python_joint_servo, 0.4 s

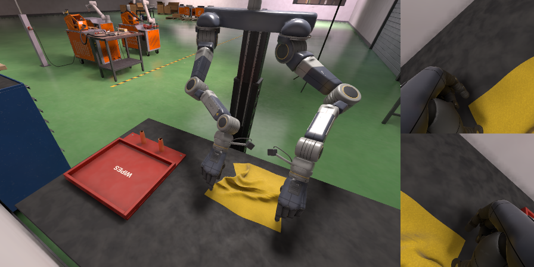R joints -21 55 -52 39 8 -62 62, 608 116 59, 0 0 -100, 100 -2 0, 30, tips 15 16 125, 15 78 126, 7 44 74, -9 40 66, -21 39 60. L joints 58 65 -97 64 60 -37 16, 608 364 60, 0 0 -100, -100 1 0, 31, tips 15 -15 124, 15 -78 126, 7 -44 74, -10 -40 66, -21 -39 59. Torso joints 651. Base. Camera 1064 283 654, -71 -37 -59, -48 88 3
right.servo_j([-0.363, 0.967, -0.912, 0.679, 0.145, -1.075, 1.085])
right.gripper.move(0.030)
right.move_thumb(0.015, 0.016, 0.125)
right.move_index(0.015, 0.078, 0.126)
right.move_middle(0.007, 0.044, 0.074)
right.move_ring(-0.009, 0.040, 0.066)
right.move_little(-0.021, 0.039, 0.060)
left.servo_j([1.006, 1.139, -1.689, 1.115, 1.053, -0.652, 0.271])
left.gripper.move(0.031)
left.move_thumb(0.015, -0.015, 0.124)
left.move_index(0.015, -0.078, 0.126)
left.move_middle(0.007, -0.044, 0.074)
left.move_ring(-0.010, -0.040, 0.066)
left.move_little(-0.021, -0.039, 0.059)
torso.move(0.651)
base.move(0.000, 0.000, 0.000)

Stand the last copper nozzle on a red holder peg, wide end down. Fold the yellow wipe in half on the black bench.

right.servo_j([-0.372, 0.993, -0.896, 0.617, 0.170, -1.040, 1.047])
right.move_thumb(0.015, 0.016, 0.124)
right.move_index(0.015, 0.078, 0.125)
right.move_ring(-0.010, 0.040, 0.066)
right.move_little(-0.021, 0.039, 0.059)
left.servo_j([0.975, 1.138, -1.677, 1.082, 1.044, -0.648, 0.283])
left.move_thumb(0.014, -0.015, 0.125)
left.move_index(0.015, -0.079, 0.126)
left.move_ring(-0.010, -0.040, 0.065)
left.move_little(-0.021, -0.039, 0.060)
